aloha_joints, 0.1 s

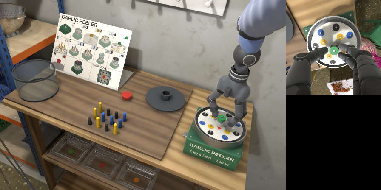R joints 97 48 -129 86 -57 7 -144, 798 -479 158, 0 1 -100, 3 -100 -1, 31, tips 0 -27 177, 15 26 178, -15 26 178. Torso joints 915. Camera 114 -702 752, 57 53 -63, 72 -69 7
[1.698, 0.846, -2.248, 1.507, -0.988, 0.115, -2.508, 0.20, 0.000, -0.027, 0.177, 0.015, 0.026, 0.178, -0.015, 0.026, 0.178, 0.915]

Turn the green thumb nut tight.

[1.717, 0.833, -2.284, 1.510, -0.972, 0.125, -2.729, 0.20, 0.000, -0.027, 0.177, 0.015, 0.026, 0.178, -0.015, 0.026, 0.178, 0.915]
